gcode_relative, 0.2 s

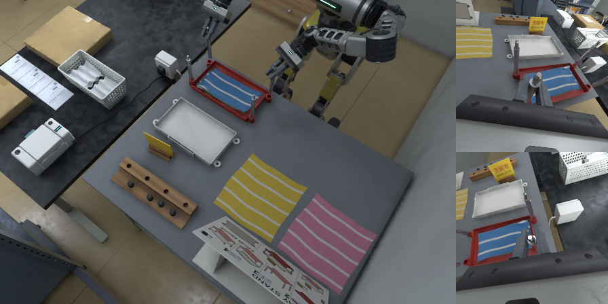R 442 -323 190, 73 3 -68, 4 -100 0, 15. L 423 -15 173, 81 -29 -52, -34 -94 0, 15. Base. Camera 1183 428 1236, -34 -30 -89, -65 76 -1

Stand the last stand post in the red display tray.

T1 G91 G1 X0.0 Y-0.1 Z-7.4 A0.0 B0.0 C0.0 S0.0
T2 G91 G1 X-0.5 Y0.8 Z-10.0 A0.0 B0.0 C0.0 S0.0
